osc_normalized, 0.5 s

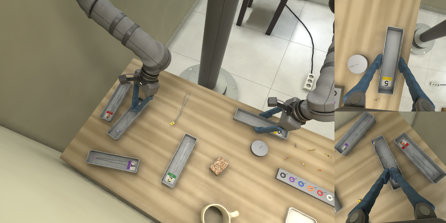R 493 -477 47, 24 -46 -86, -89 -46 0, 1. L 633 -3 24, -20 -29 -93, -82 57 0, 49. Camera 874 -354 772, -43 0 -90, 14 99 -7

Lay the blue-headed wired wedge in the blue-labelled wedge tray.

[0.000, 0.000, 0.000, 0.000, 0.000, 0.000, 1.00, 0.000, 0.000, 0.000, 0.000, 0.000, 0.000, 0.36]
